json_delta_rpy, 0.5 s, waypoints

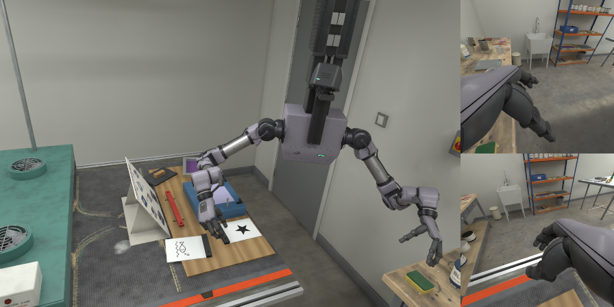R 527 -368 268, 7 61 -79, 99 -12 -1, 45, tips 15 17 124, 23 77 126, 5 77 125, -11 40 66, -27 37 60. L 559 351 309, 30 -54 -79, -87 -50 1, 96, tips 15 12 123, 26 -105 124, 5 -106 125, -16 -106 122, -40 -102 103. Base. Camera 1510 -304 1095, -89 -6 -44, -10 99 7

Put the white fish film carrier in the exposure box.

{"right": {"position": {"x": -49.0, "y": -24.7, "z": -61.0}, "rotation": {"roll": -1.6, "pitch": -0.3, "yaw": 33.3}, "thumb": {"thumb_x": -0.2, "thumb_y": -0.4, "thumb_z": 0.1}, "index": {"index_x": -0.1, "index_y": 0.2, "index_z": 0.0}, "middle": {"middle_x": 0.0, "middle_y": -0.5, "middle_z": 0.0}, "ring": {"ring_x": 0.0, "ring_y": 0.0, "ring_z": 0.1}, "little": {"little_x": 0.0, "little_y": 0.0, "little_z": 0.1}}, "left": {"position": {"x": -0.1, "y": 0.1, "z": -0.2}, "thumb": {"thumb_x": 0.0, "thumb_y": -0.1, "thumb_z": 0.0}, "index": {"index_x": 0.0, "index_y": 0.1, "index_z": 0.0}, "middle": {"middle_x": 0.0, "middle_y": 0.1, "middle_z": 0.0}}}
